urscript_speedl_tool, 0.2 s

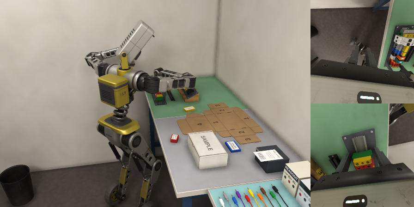R 3 863 1868, 0 100 0, -99 0 -15, 69. L -241 721 2033, 0 100 -1, 100 0 -10, 21. Base. Camera 896, -2 44 90, 100 4 0

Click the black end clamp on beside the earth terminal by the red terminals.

speedl(in_tool([0.002, -0.004, -0.150, 0.00, 0.00, 0.00]), a=5) # right
rq_move(96) # right
speedl(in_tool([0.099, 0.222, 0.002, 0.00, -0.01, -0.44]), a=5) # left
rq_move(114) # left
set_base([0.000, 0.000, 0.00])
